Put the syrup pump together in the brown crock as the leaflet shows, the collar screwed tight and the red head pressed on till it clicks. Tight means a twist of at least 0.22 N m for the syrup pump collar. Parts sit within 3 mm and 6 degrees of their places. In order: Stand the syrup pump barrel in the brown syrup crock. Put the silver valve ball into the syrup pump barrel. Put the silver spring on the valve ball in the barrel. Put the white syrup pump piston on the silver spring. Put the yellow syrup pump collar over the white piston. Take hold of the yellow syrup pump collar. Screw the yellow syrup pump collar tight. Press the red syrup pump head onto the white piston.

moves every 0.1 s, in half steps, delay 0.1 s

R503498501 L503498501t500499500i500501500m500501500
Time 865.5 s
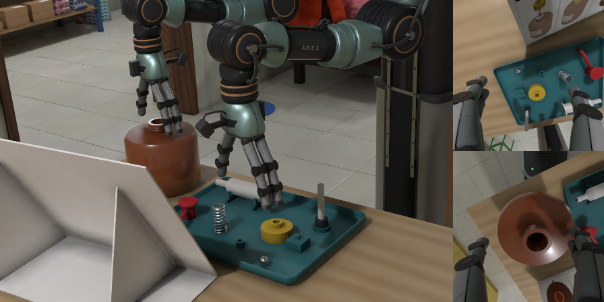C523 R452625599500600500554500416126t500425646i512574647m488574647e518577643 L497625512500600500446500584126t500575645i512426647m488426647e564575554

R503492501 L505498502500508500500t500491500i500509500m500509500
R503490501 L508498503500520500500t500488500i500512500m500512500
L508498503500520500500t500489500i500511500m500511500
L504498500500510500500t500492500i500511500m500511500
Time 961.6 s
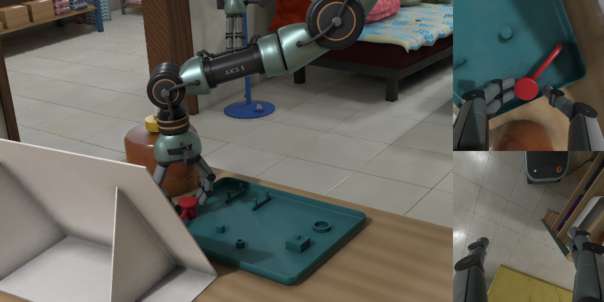C523 R497612685500600500486500401126t500425646i512574647m488574647e573577674 L467654554505600502406505467041t500530646i512472647m488472647e540568553

L503510501t500494500i500505500m500506500
Lt500494500i500505500m500506500
Lt500495500i500505500m500506500
Lt500494500i500505500m500506500
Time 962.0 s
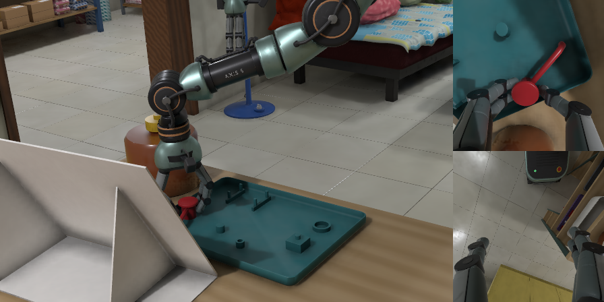C523 R497612685500600500486500401126t500425646i512574647m488574647e573577674 L467655554504600502406505467029t500524646i512477647m488477647e539568553

Lt500494500i500505500m500506500
Lt500495500i500506500m500506500
Lt500499499i500502499m500502499
Lt500491496i500507497m500507497
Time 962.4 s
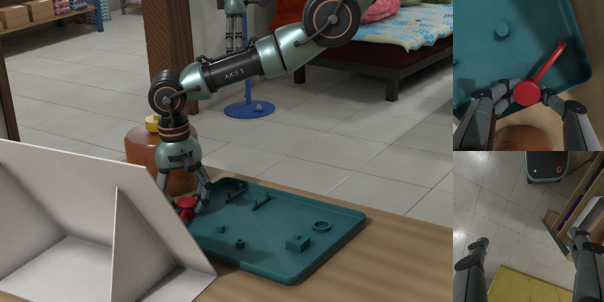C523 R497612685500600500486500401126t500425646i512574647m488574647e573577674 L467655554504600502406505467021t500520646i512481647m488482648e539568553

Lt500483493i500513495m500513495
Lt500478490i500517493m500516493
hold
Lm500516494
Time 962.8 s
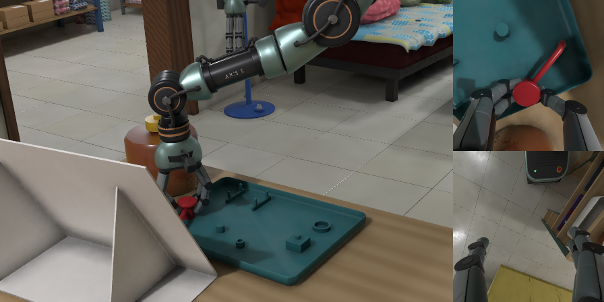C523 R497612685500600500486500401126t500425646i512574647m488574647e573577674 L467655554505600502406505467018t500518645i512482646m488483646e539568553

L503494501t500480491
L503482501
L503466501500496500500
L497442504500482500500
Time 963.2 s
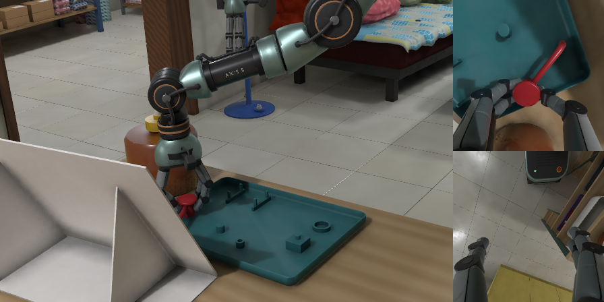C523 R497612685500600500486500401126t500425646i512574647m488574647e573577674 L467652554504600502406505466018t500518645i512482646m488483646e540569553

L494426505499464498500
L489426510497448499500
L486434513497440499500
L484440517497432499500
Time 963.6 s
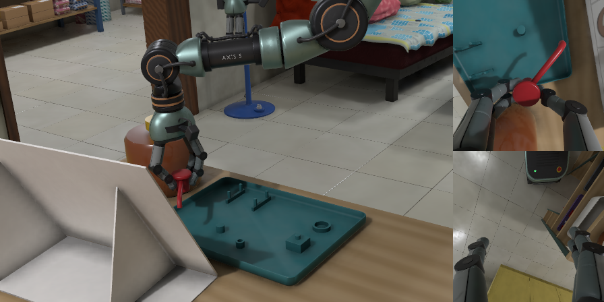C523 R497612685500600500486500401126t500425646i512574647m488574647e573577674 L465640555504600502419505441018t500518645i512482646m488483646e542569552

L481442520497428499500
L484442526497426499500
L486442531496424500500
L486438536496422500500
